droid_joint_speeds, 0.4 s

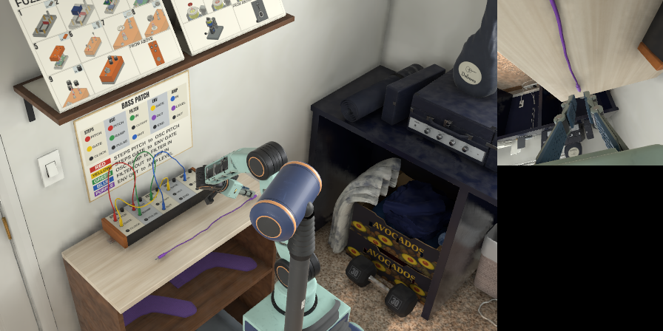R joints 4 19 4 116 -60 61 -53, 459 -211 54, 2 -74 -67, 100 2 1, 20. Torso joints 223. Base. Camera -744 1004 1532, 55 -56 -62, -70 -71 1

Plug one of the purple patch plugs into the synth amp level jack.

[0.05, 0.10, -0.05, -0.04, -0.03, -0.05, 0.05, 0.87, 0.000, 0.000, 0.000, 0.000]
